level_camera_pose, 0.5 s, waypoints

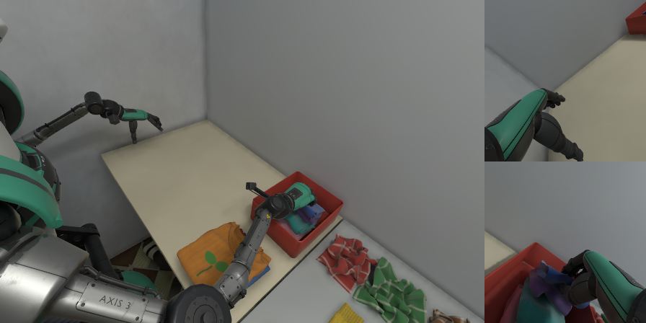R 240 589 526, 39 86 34, 64 -52 57, 7, tips 13 39 122, 22 61 125, 4 62 125, -12 58 122, -27 59 109. L -346 543 801, 16 98 14, -74 21 -64, 96, tips 15 10 124, 21 -104 125, 4 -104 125, -12 -105 122, -28 -103 103. Base. Camera 707, 5 63 77, 100 -8 0
R560647382539586534564448557007t500500500i500500500m500500500r500500500l500500500 L413636450516598514426521436096t500500500i500500500m500500500r500500500l500500500 B500500500

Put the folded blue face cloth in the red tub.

R558647380537587532565451558000t504514495i499490497m500494498r500498499l500499500 Li500501500
